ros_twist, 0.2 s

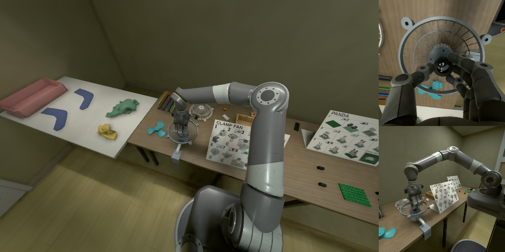R 488 391 145, 0 0 -100, -99 -12 0, 42, tips 0 -30 177, 30 21 177, 0 35 179, -30 22 177. Base. Camera 11 181 852, 58 20 -79, 32 -95 0

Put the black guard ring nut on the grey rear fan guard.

twist: {linear: {x: 0.002, y: -0.001, z: -0.028}, angular: {x: -0.01, y: -0.18, z: 0.01}}
gripper: {position: 0.027}
thumb: {thumb_x: 0.000, thumb_y: -0.005, thumb_z: 0.002}
index: {index_x: 0.000, index_y: 0.000, index_z: 0.000}
middle: {middle_x: 0.000, middle_y: 0.005, middle_z: 0.004}
ring: {ring_x: 0.000, ring_y: 0.000, ring_z: 0.000}
cmd_vel: {linear: {x: 0.000, y: 0.000}, angular: {z: 0.00}}
